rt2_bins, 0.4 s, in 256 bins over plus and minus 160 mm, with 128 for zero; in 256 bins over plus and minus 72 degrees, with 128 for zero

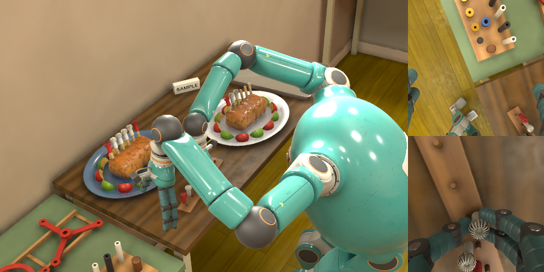R 437 133 887, -1 -1 -100, -93 37 0, 6, tips 0 -12 145, 12 11 147, -12 10 147. L 438 450 1090, 18 11 -98, 75 -66 7, 126, tips 0 75 145, 12 -74 147, -12 -74 147. Base. Camera -31 1316 2048, 28 -74 -61, -95 -31 -6

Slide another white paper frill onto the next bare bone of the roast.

0 128 128 128 128 128 128 255 128 129 127 128 128 128 128 129 127 128 128 128 128 128 128 0 128 128 128 128 128 128 128 128 128 128 128 128
